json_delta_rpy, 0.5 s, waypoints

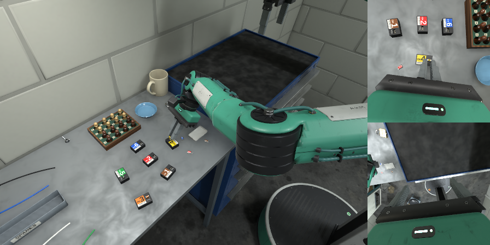R 568 108 1243, 0 0 -100, 0 -100 0, 110. L 645 490 933, 9 49 -87, 98 -19 -1, 9. Camera 260 849 1545, 47 -51 -72, -72 -70 3

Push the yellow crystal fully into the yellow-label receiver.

{"right": {"position": {"x": 0.3, "y": 0.1, "z": -0.3}, "rotation": {"roll": 0.1, "pitch": 0.0, "yaw": 0.0}}, "left": {"position": {"x": 1.1, "y": -0.3, "z": -4.5}, "rotation": {"roll": -0.3, "pitch": -0.3, "yaw": 6.9}, "grip": 0.02}}
